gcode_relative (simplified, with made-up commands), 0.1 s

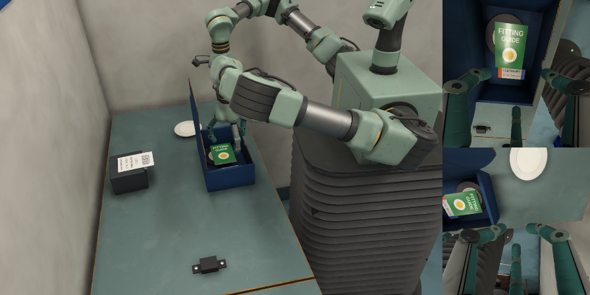R 445 -305 188, -1 0 -100, -49 -87 0, 40, tips 0 -28 147, 24 14 147, -24 14 147. L 439 -76 129, 0 0 -100, -71 -70 0, 94, tips 0 55 147, 47 -27 147, -47 -27 147. Base. Camera 466 852 796, 1 -80 -60, -100 4 -7

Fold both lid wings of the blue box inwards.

T1 G91 G1 X-1.5 Y0.2 Z0.7 A0.0 B0.0 C0.0 S40.3
T2 G91 G1 X-1.4 Y0.2 Z0.6 A0.0 B0.0 C0.0 S93.9
M100 (base) -19.5 -0.7 2.2
